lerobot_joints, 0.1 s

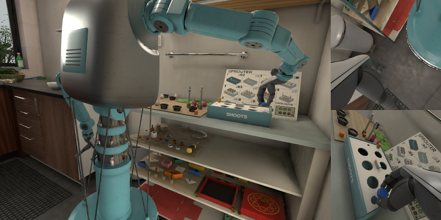R joints 68 70 -72 56 125 -62 -75, 500 -522 870, 0 1 -100, 68 73 0, 23, tips 15 28 124, 23 67 125, 6 66 125. L joints -17 27 -38 59 -10 -26 49, 28 340 444, -54 17 -83, -84 -1 54, 96, tips 15 12 123, 21 -106 124, 4 -106 125. Torso joints 293. Base. Camera -438 -659 1007, 76 61 -23, 63 -78 4
{"right_j1.pos": 68.1, "right_j2.pos": 69.8, "right_j3.pos": -72.2, "right_j4.pos": 56.4, "right_j5.pos": 124.6, "right_j6.pos": -62.0, "right_j7.pos": -75.3, "right_grip.pos": 24, "right_thumb_x.pos": 14.8, "right_thumb_y.pos": 28.4, "right_thumb_z.pos": 124.0, "right_index_x.pos": 23.5, "right_index_y.pos": 67.2, "right_index_z.pos": 125.1, "right_middle_x.pos": 6.1, "right_middle_y.pos": 66.3, "right_middle_z.pos": 125.3, "left_j1.pos": -16.8, "left_j2.pos": 27.4, "left_j3.pos": -37.5, "left_j4.pos": 58.6, "left_j5.pos": -10.1, "left_j6.pos": -25.5, "left_j7.pos": 49.2, "left_grip.pos": 100, "left_thumb_x.pos": 15.2, "left_thumb_y.pos": 12.0, "left_thumb_z.pos": 123.1, "left_index_x.pos": 21.2, "left_index_y.pos": -105.7, "left_index_z.pos": 124.2, "left_middle_x.pos": 4.1, "left_middle_y.pos": -106.2, "left_middle_z.pos": 125.3, "t1.pos": 292.6, "forward.pos": 0.0, "left.pos": 0.0, "turn_left.pos": 0.0}

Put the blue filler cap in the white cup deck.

{"right_j1.pos": 66.5, "right_j2.pos": 67.9, "right_j3.pos": -71.8, "right_j4.pos": 52.6, "right_j5.pos": 125.2, "right_j6.pos": -61.8, "right_j7.pos": -78.2, "right_grip.pos": 9, "right_thumb_x.pos": 15.1, "right_thumb_y.pos": 38.2, "right_thumb_z.pos": 121.4, "right_index_x.pos": 22.9, "right_index_y.pos": 63.3, "right_index_z.pos": 124.2, "right_middle_x.pos": 5.9, "right_middle_y.pos": 60.6, "right_middle_z.pos": 123.2, "left_j1.pos": -16.8, "left_j2.pos": 27.4, "left_j3.pos": -37.5, "left_j4.pos": 58.6, "left_j5.pos": -10.2, "left_j6.pos": -25.5, "left_j7.pos": 49.3, "left_grip.pos": 100, "left_thumb_x.pos": 15.2, "left_thumb_y.pos": 12.0, "left_thumb_z.pos": 123.1, "left_index_x.pos": 21.2, "left_index_y.pos": -105.7, "left_index_z.pos": 124.2, "left_middle_x.pos": 4.1, "left_middle_y.pos": -106.2, "left_middle_z.pos": 125.3, "t1.pos": 292.6, "forward.pos": -0.1, "left.pos": -0.2, "turn_left.pos": 0.0}
